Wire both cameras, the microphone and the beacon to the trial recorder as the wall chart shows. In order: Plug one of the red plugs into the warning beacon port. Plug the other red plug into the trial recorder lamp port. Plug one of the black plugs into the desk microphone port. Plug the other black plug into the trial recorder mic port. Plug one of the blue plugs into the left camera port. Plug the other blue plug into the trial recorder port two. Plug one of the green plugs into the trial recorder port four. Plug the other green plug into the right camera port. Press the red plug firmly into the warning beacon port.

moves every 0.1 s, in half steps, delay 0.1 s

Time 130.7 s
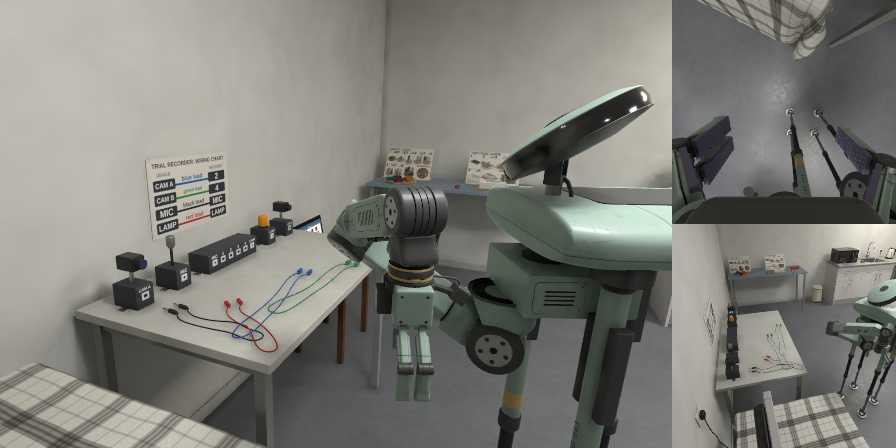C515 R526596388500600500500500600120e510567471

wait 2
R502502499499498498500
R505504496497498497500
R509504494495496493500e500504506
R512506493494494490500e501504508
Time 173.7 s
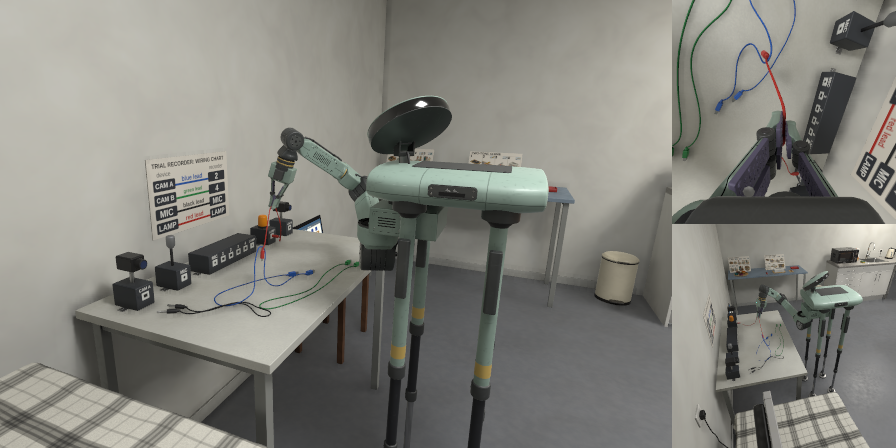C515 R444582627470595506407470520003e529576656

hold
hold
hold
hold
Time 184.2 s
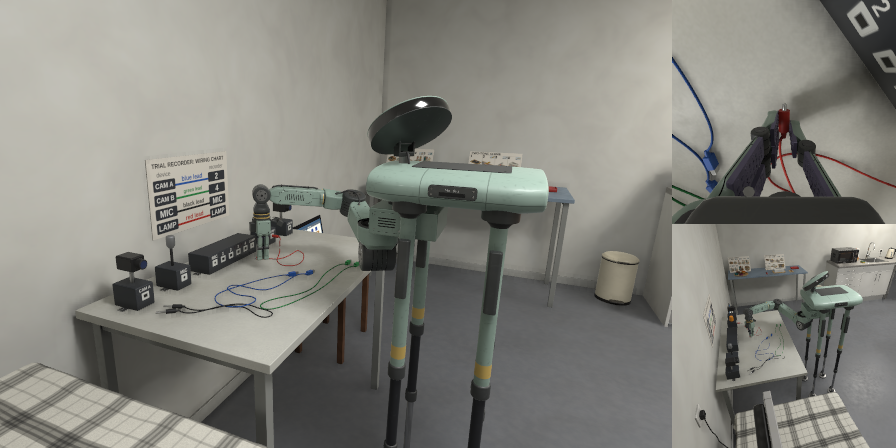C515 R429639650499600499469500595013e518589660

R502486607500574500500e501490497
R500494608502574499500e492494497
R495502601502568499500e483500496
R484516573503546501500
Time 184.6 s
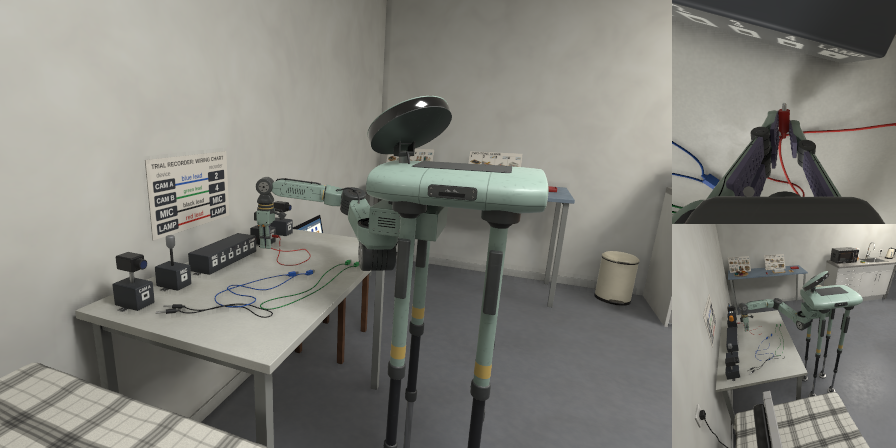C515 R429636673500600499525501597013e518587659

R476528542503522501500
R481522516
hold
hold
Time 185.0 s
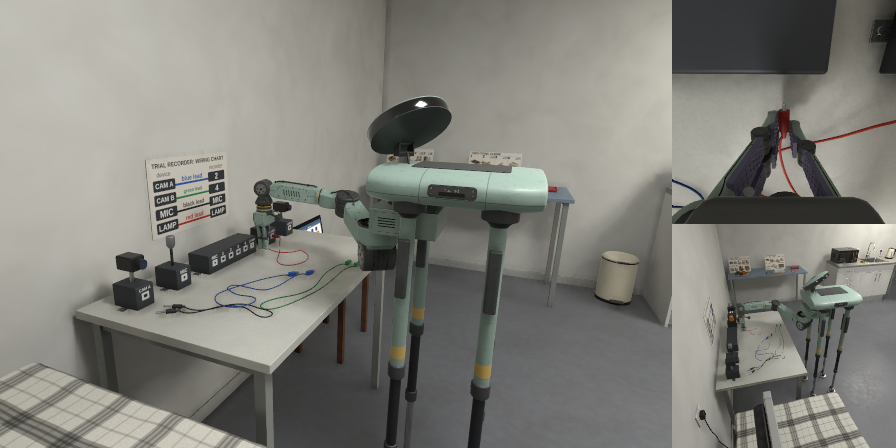C515 R425640682499600500539501592013e513590659

R500500500500500500500
R500502500
hold
hold
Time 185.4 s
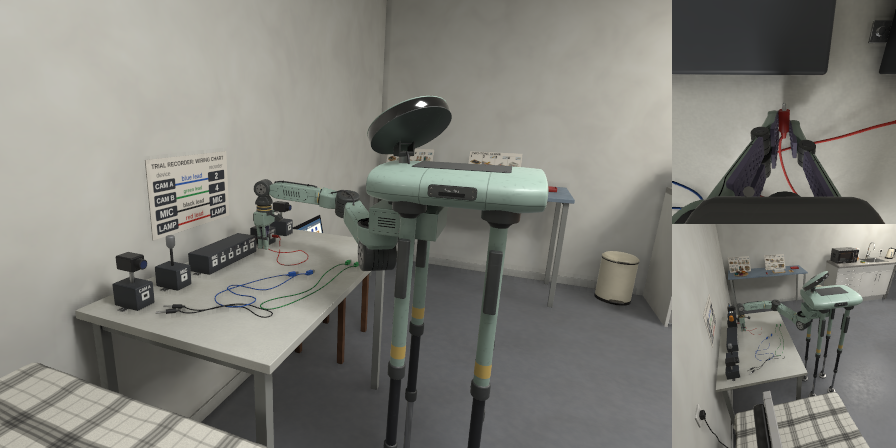C515 R425640682499600500539501592013e513590659

hold
R483498507
R467498513
R464500512502500499500
R474500510
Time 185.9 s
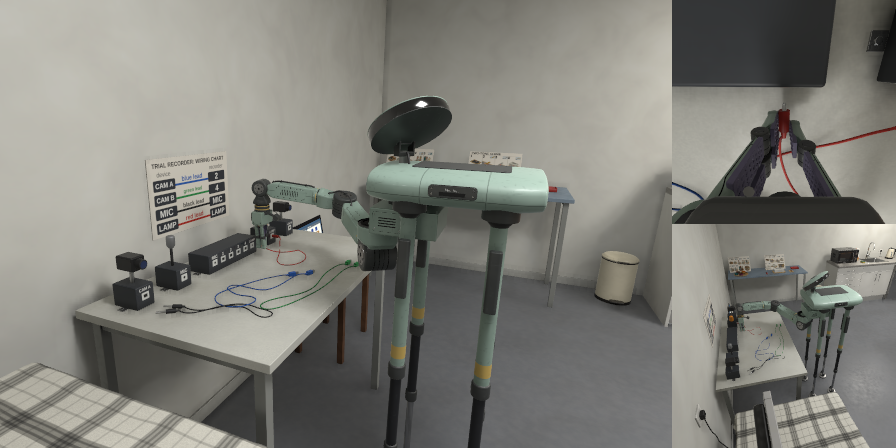C515 R422640683499600499539501592013e508590658

R482498509
R486500508
R487500505501500502500
R485500506501500504500
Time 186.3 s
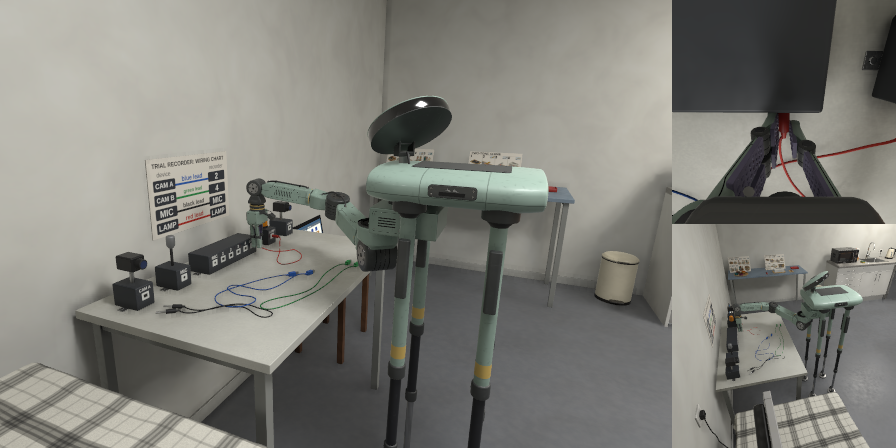C515 R418640685500600500540500592013e502591656

R483500507
R481500507
R483500507
hold
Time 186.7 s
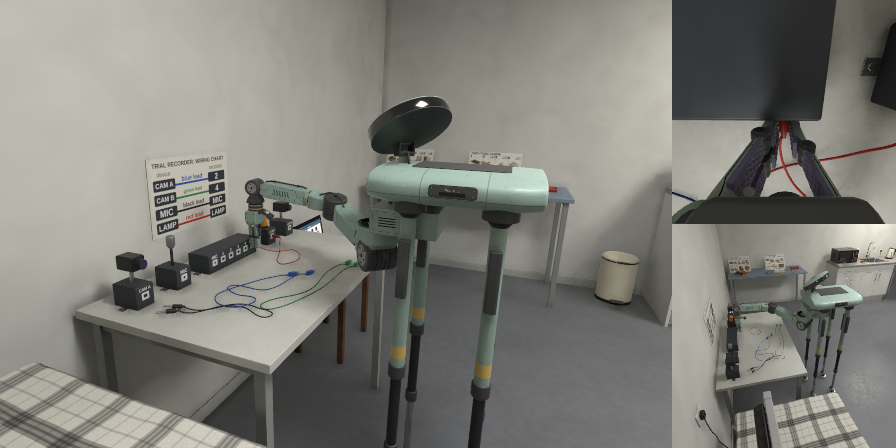C515 R416640686500600500539500592013e500592655

hold
R493500503e504490500
R496500501
R500500500
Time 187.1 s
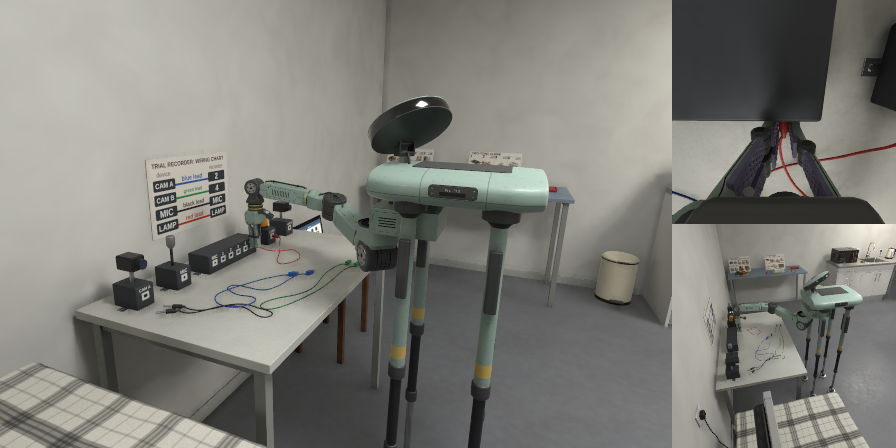C515 R416640686500600500539500592013e500591655

R501500497500500500500
hold
R501500497500500500500
hold
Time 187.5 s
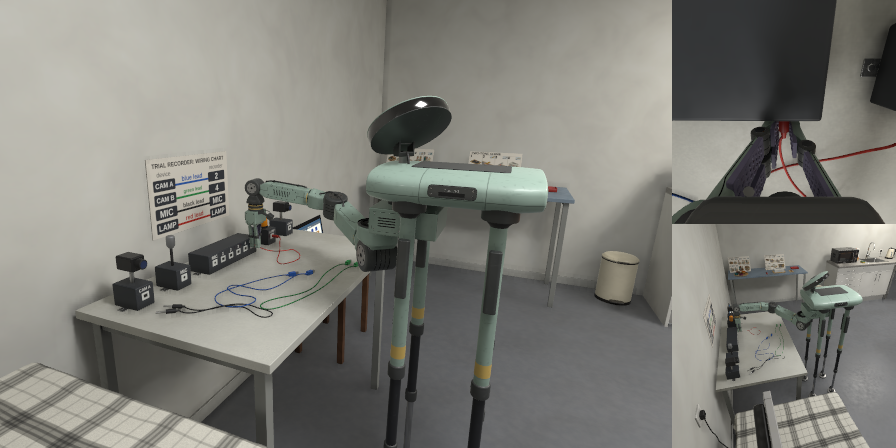C515 R416640686500600500539500592013e500591655

hold
R502500499500500500519
hold
hold
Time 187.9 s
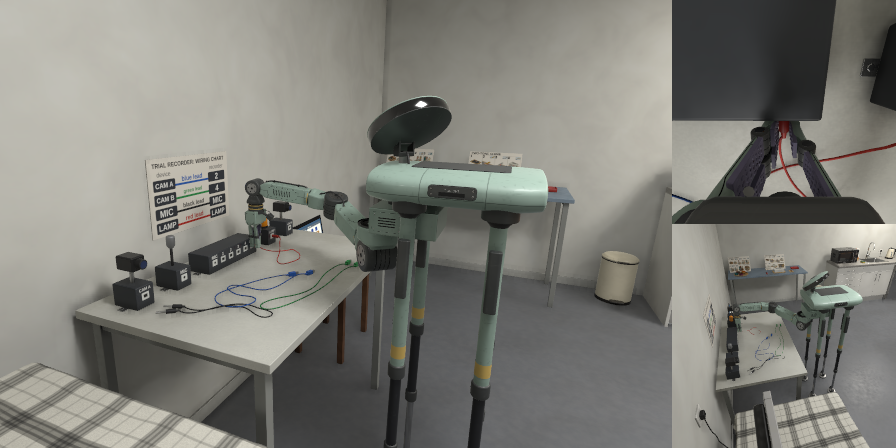C515 R416640686499600501540500592014e501591655

hold
hold
hold
R501496497
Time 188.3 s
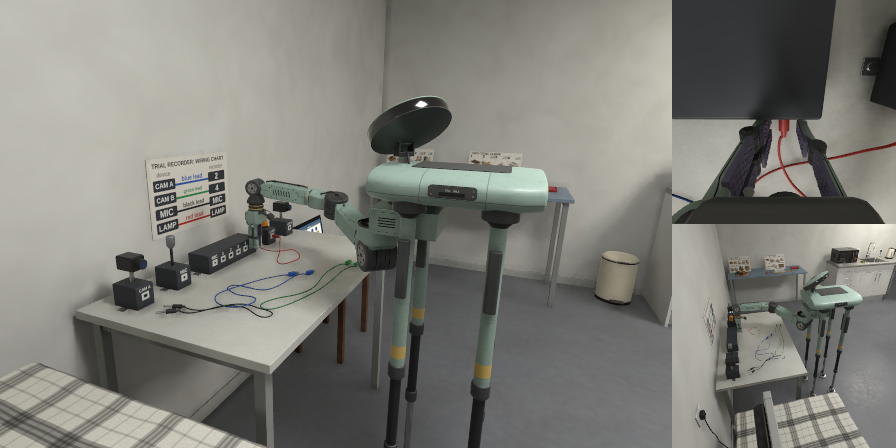C515 R416640685499600501540500592032e501591655

R510470492
R517446478500498500500
R509442442500494500503
R495460407499490498505e513470495
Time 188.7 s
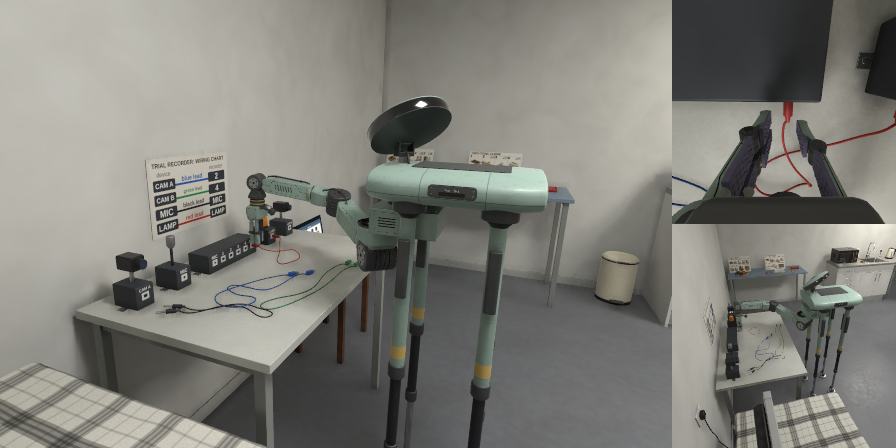C515 R418632682499600501539500592032e504588655

R480482385499486498500e499476492
R472500380499486498504e485486489
R466510378497484499500e473496487
R466510378497484499500e466498485
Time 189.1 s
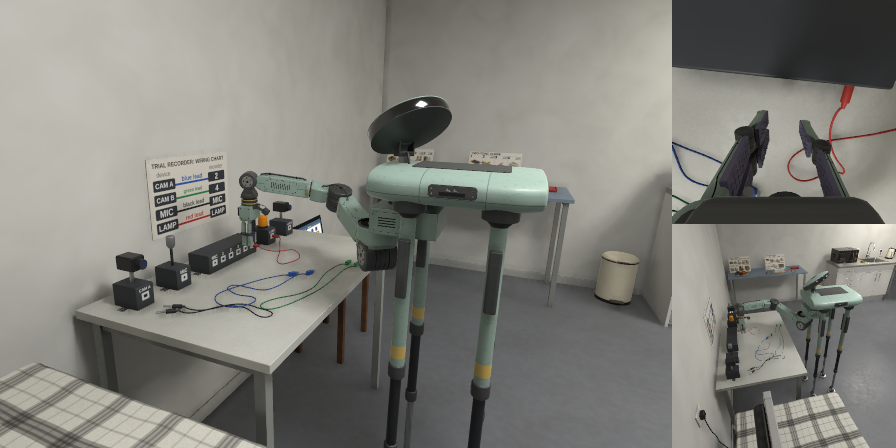C515 R414629657500600501529499596039e504583654

R467508380498486501500e461500483
R467508380498486501505e458502480
R466510376498484501500e451500474
R466510378499484498504e446498468
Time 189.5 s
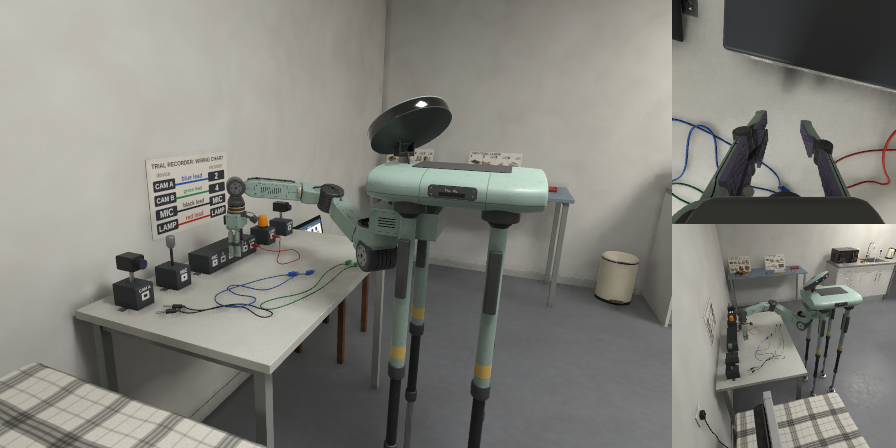C515 R407631631499600500518500598044e496582650

R469508379499486498500e442498463
R468508377498486501500e441500459
R467508380498484501500e441502455
R471508389500486500504e440506451
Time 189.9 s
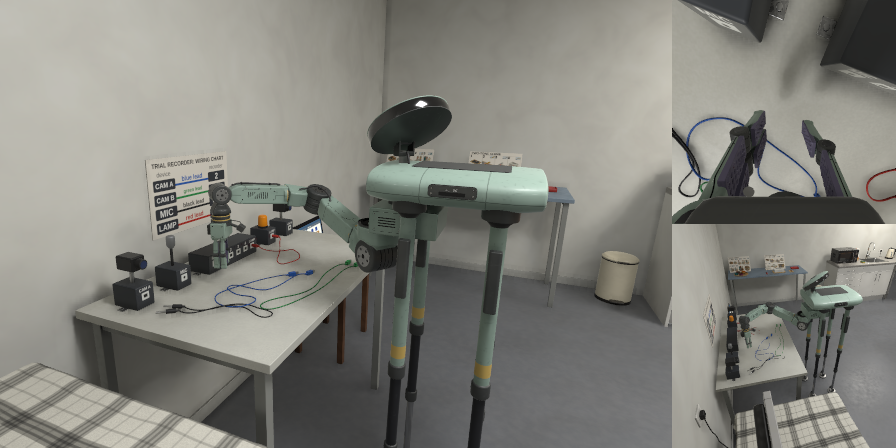C515 R400633604500600500507500600046e483582642

R476508406500488500500e450504455
R482506432500492500500e465504467
R489502468498496501500e483502483
R496500489
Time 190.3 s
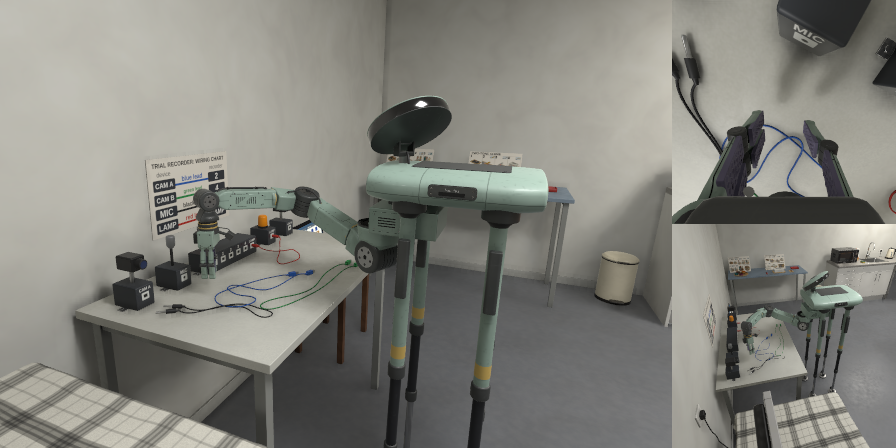C515 R395634586501600501499499600050e472583632

hold
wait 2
B500504500
B500511500
B501520499
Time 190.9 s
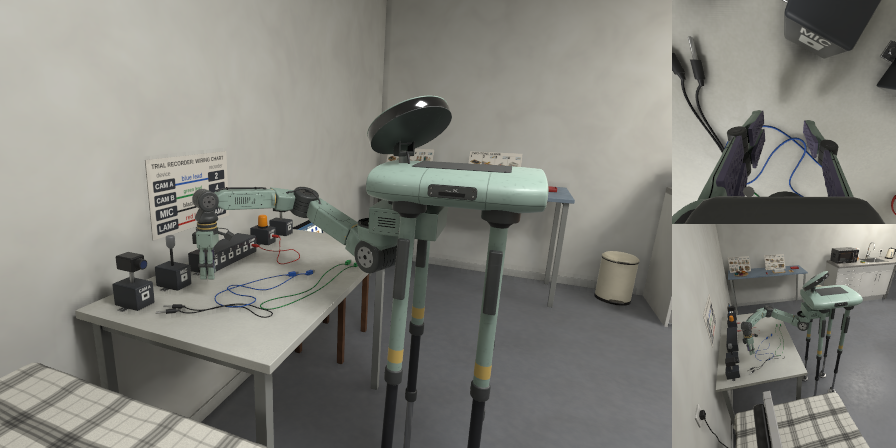C515 R394634585500600500499500600050e471583631

B501526499
B501532499
B501536499
B501538498
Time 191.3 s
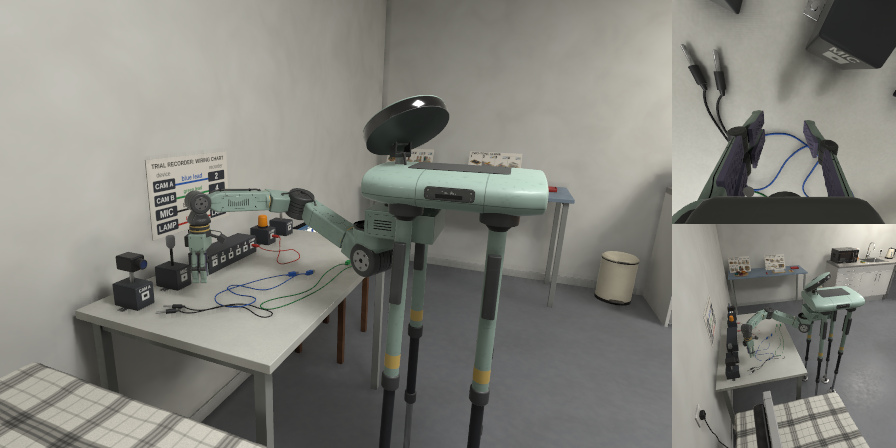C515 R390634576500600500499500600050e467583622

B501538498
B501536499
B501533499
B501528499
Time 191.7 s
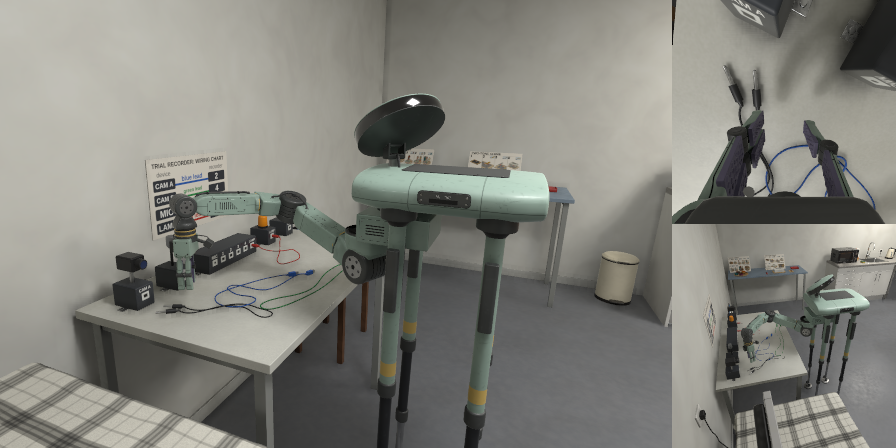C515 R383634562500600500499500600050e461583607

B500520499
B500512500
hold
hold
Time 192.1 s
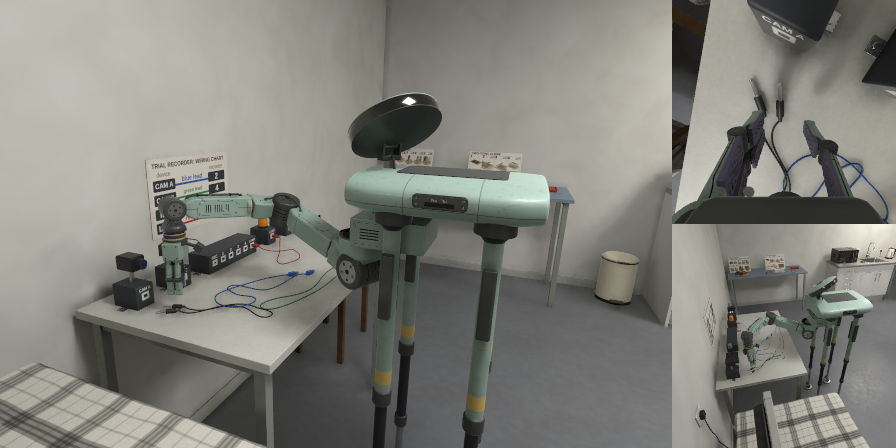C515 R379634554500600500499500600050e457583599

hold
hold
hold
hold
